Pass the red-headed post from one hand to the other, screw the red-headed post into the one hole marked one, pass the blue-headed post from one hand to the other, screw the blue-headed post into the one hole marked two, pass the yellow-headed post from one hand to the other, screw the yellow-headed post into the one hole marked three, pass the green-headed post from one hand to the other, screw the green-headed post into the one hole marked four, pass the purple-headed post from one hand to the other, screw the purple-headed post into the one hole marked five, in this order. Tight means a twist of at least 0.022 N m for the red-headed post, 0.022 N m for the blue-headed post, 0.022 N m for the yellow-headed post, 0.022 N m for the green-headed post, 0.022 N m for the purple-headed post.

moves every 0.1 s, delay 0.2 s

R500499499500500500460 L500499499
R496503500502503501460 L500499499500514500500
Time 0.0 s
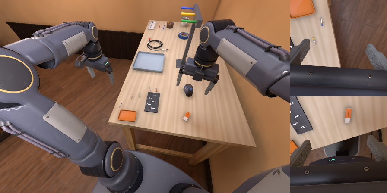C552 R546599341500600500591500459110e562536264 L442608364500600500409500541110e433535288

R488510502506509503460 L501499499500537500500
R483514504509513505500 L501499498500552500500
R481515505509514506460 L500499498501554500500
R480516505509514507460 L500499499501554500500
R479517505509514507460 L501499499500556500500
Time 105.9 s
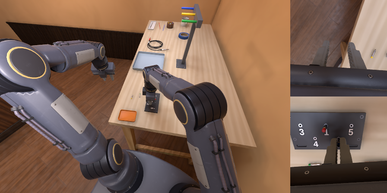C552 R504651358500600500483500402005e527558291 L441627384499596526600500504036e432538298

R501499499500549500511
R501499499501532500500
R501499499501512500500
R501499499500502500500
hold
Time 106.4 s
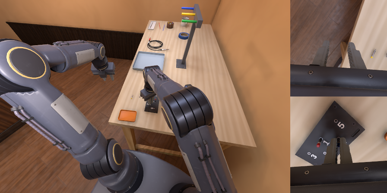C552 R504651358500600500418500443005e519559288 L441626384499596526600500504036e432538297

hold
hold
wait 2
R500499499500477500500
R500499499500454500500
R500499499500446500500
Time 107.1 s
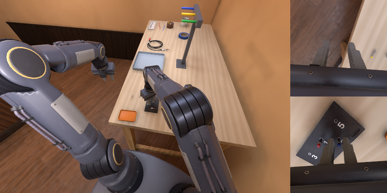C552 R504651358500600500420500441016e519559288 L441627384499596526600500504036e432538297

R501500499500447500500
R501499499500447500500
R500499499500447500500
R500499498500446501500
R501499498500447501500
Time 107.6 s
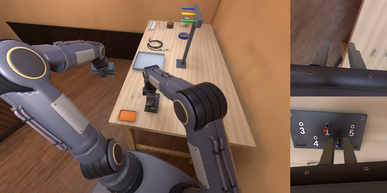C552 R504651358500600500508500400016e527558291 L441627384499596526600500504036e432538297

R501499499500447500500
R500499499500446500500
R500499499500446500500
R500499499500446500500
R500499499500447500500
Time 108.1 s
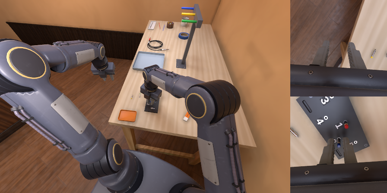C552 R503651358500600500589500453016e535559294 L441627384499596526600500504036e432538297

R501500499500446500500
R501500499500446500500
R500499498500446500500
R500499498500446500500
R501500499500446500500
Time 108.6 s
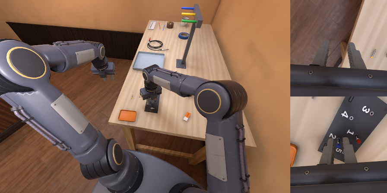C552 R504651358500600500587500550016e543561298 L441627384499596526600500504036e432538297

R501500499500446500500
R500499499500447500500
R500499499500447500500
R500499499500446500500
R501499499500446500500
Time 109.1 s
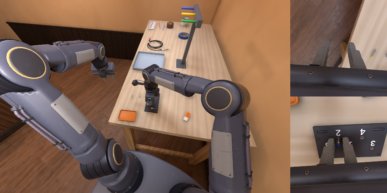C552 R503651358500600500503500600016e549564301 L441626384499596526600500504036e432538297

R501499499500447500500
R500500498500447500500
R500500498500447501500
R500499499500447501500
R501499499500446500500e510512507
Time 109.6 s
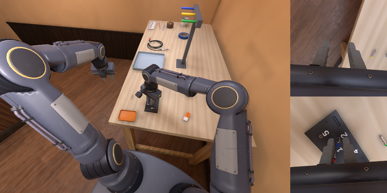C552 R503651358500600500417500556016e555568304 L441627384499596526600500504036e432538297

R501499499500446500500
R501500499500451500500
R500499499500469500500
hold
hold
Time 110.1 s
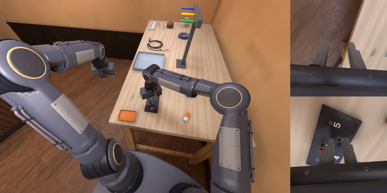C552 R504651358500600500406500465016e560574307 L441627384499596526600500504036e432538297

R501500499501500500484
hold
hold
R500499499
hold
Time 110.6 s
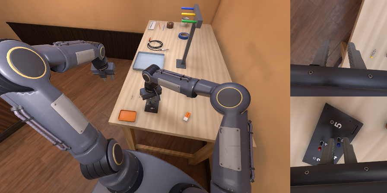C552 R504651358500600500408501461016e560574307 L441627384499596526600500504036e432538297

hold
R500499499500504500500
R500499499500523500500
R500499499500542500500
R500499499500551500500
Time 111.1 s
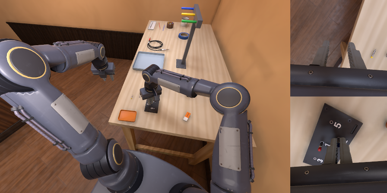C552 R503651358501600500405501468005e560574307 L441627384499596526600500504036e432538298

R500499499500553500500
R500499499501555500500
R500499499501554500500
R500499499500554500500e493495496
R500499499500554500500
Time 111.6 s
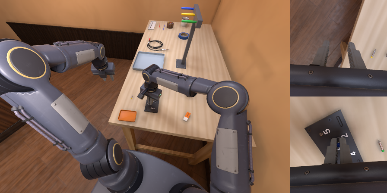C552 R503651358500600500420500560005e556569304 L441627384499596526600500504036e432538298

R500499499500553500500
R500499499500554500500
R500499499500553500500
R500499499501554500500
R500499499501554500500
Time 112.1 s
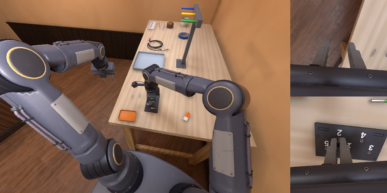C552 R504651358500600499508501600005e551565302 L441626384499596526600500504036e432538297

R500499499500554500500
R500499499500554500500
R500499499500554500500
R500499500501554500500
R500499500501554500500
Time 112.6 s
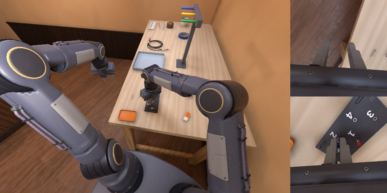C552 R504651358500600500589500547005e544561298 L441626384499596526600500504036e432538297

R500499500501554500500
R500499500500554500500
R500499500501554500500
R500499500501554500500
R501499500501553500500
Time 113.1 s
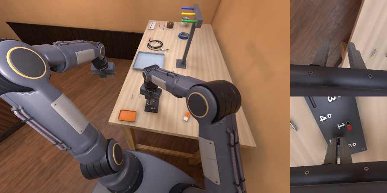C552 R503651358500600499586500449005e536559295 L441626384499596526600500504036e432538298

R501499499501553500500
R501499499501553500500
R501499499500553500500
R501499499500554500500
R501499499500554499500
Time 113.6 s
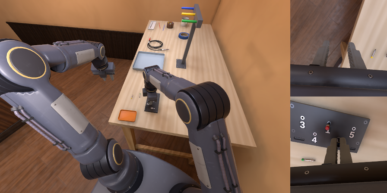C552 R504651358500600500502500400005e528558291 L441626384499596526600500504036e432538298

R501499499500554499500
R501499499500549500511
R500499499501532500500
hold
R500499499500502499500
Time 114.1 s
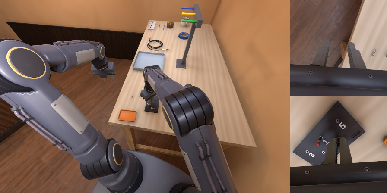C552 R504651358500600500420499440005e520559289 L441626384499596526600500504036e432538297

hold
hold
hold
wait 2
R501499499500477501500
R501499499500454501500
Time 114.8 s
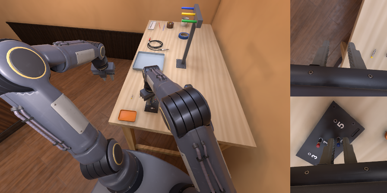C552 R503651358501600500417500444016e518560288 L441626384499596526600500504036e432538297

R501499499500447500500
R500499499500446500500
R500499499500446500500
R501499499500446500500
R501499498500445500500
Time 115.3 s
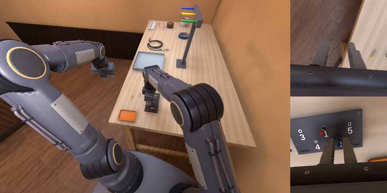C552 R504651358500600500486500401016e525558290 L441626384499596526600500504036e432538297

R500500498500447501500
R500500499500447501500
R500499499500446500500
R500498499500446500500
R500499499500447500500
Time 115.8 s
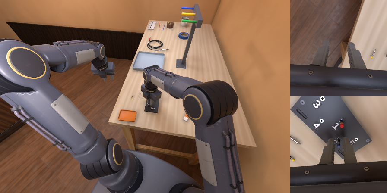C552 R504651358500600500578500437016e533558294 L441626384499596526600500504036e432538297

R501499499500446500500
R501499499500446500500
R500499499500447500500
R500500498500447500500
R501500499500446500500e516508508
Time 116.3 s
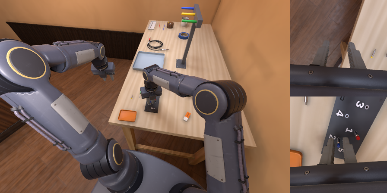C552 R503651358500600500595500532016e541560297 L441626384499596526600500504036e432538297

R501500499500447500500
R500499499500447500500
R500499498500446500500
R500499499500446500500
R501500499500447500500
